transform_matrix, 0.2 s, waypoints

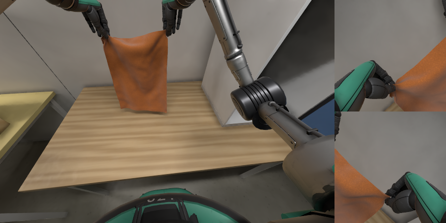R 627 -61 1252, 32 7 -94, 92 20 33, 0, tips 14 41 124, 21 51 126, 4 42 123, -13 47 122, -28 48 110. L 629 177 1247, 31 -7 -95, -93 19 -32, 0, tips 15 -43 124, 18 -56 127, 2 -49 126, -12 -47 122, -28 -49 109. Base. Head -6 46. Camera 101 -7 1374, 66 -7 -75, -10 -100 1
right matrix: -0.216 0.921 0.323 0.627 0.976 0.203 0.074 -0.061 0.003 0.332 -0.943 1.252; gripper: 0.000; thumb: 0.014 0.041 0.124; index: 0.021 0.051 0.126; middle: 0.004 0.042 0.123; ring: -0.013 0.047 0.122; little: -0.028 0.048 0.110
left matrix: -0.206 -0.927 0.315 0.629 -0.979 0.193 -0.073 0.177 0.007 -0.323 -0.946 1.247; gripper: 0.000; thumb: 0.015 -0.043 0.124; index: 0.018 -0.056 0.127; middle: 0.002 -0.049 0.126; ring: -0.012 -0.047 0.122; little: -0.028 -0.049 0.109
base: 0.000 0.000 0.000
head: -0.100 0.798

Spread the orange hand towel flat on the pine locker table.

right matrix: -0.233 0.898 0.373 0.681 0.972 0.211 0.099 -0.069 0.011 0.385 -0.923 1.241; thumb: 0.019 0.068 0.110; index: 0.019 0.033 0.118; middle: 0.005 0.039 0.120
left matrix: -0.223 -0.902 0.370 0.682 -0.975 0.206 -0.084 0.168 0.000 -0.380 -0.925 1.235; thumb: 0.019 -0.072 0.110; index: 0.020 -0.036 0.118; middle: 0.005 -0.040 0.120
